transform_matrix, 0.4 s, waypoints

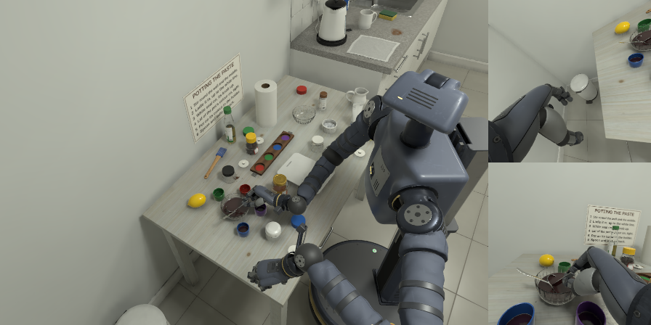R 566 -100 824, 77 4 -64, 47 -71 52, 0, tips 16 41 124, 17 51 125, 6 45 62, -10 43 56, -22 42 51. L 460 279 950, 0 0 -100, -100 9 0, 66, tips 15 -6 125, 24 -88 126, 7 -87 125, -10 -40 66, -21 -40 59. Base. Camera 441 720 1957, 9 -67 -73, -100 -6 -7
right matrix: 0.434 0.468 0.770 0.566 0.700 -0.713 0.038 -0.100 0.567 0.522 -0.637 0.824; gripper: 0.000; thumb: 0.016 0.041 0.124; index: 0.017 0.051 0.125; middle: 0.006 0.045 0.062; ring: -0.010 0.043 0.056; little: -0.022 0.042 0.051
left matrix: -0.087 -0.996 -0.005 0.460 -0.996 0.087 -0.005 0.279 0.005 0.004 -1.000 0.950; gripper: 0.066; thumb: 0.015 -0.006 0.125; index: 0.024 -0.088 0.126; middle: 0.007 -0.087 0.125; ring: -0.010 -0.040 0.066; little: -0.021 -0.040 0.059
base: 0.000 0.000 0.000

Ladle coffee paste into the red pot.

right matrix: 0.484 0.518 0.705 0.566 0.734 -0.679 -0.006 -0.099 0.476 0.521 -0.709 0.828; thumb: 0.021 0.071 0.109; index: 0.024 0.018 0.105; little: -0.021 0.042 0.051
left little: -0.022 -0.040 0.059
